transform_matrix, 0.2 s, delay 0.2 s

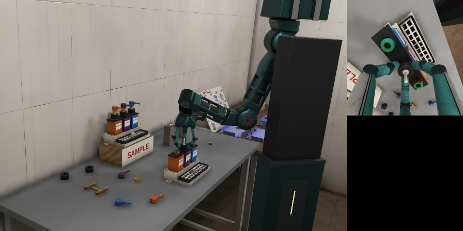R 207 335 137, 0 0 -100, -95 31 0, 31, tips 0 -23 151, 22 12 152, -21 12 152. Base. Camera -1226 787 702, 93 -26 -28, -25 -97 6
matrix: -0.315 -0.949 -0.002 0.207 -0.949 0.315 0.005 0.335 -0.004 0.003 -1.000 0.137; gripper: 0.031; thumb: 0.000 -0.023 0.151; index: 0.022 0.012 0.152; middle: -0.021 0.012 0.152
base: 0.000 0.000 0.000

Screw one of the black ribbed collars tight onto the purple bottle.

matrix: -0.011 -1.000 -0.002 0.206 -1.000 0.011 0.002 0.336 -0.002 0.002 -1.000 0.138; gripper: 0.033; thumb: 0.000 -0.024 0.151; index: 0.023 0.013 0.152; middle: -0.022 0.012 0.152
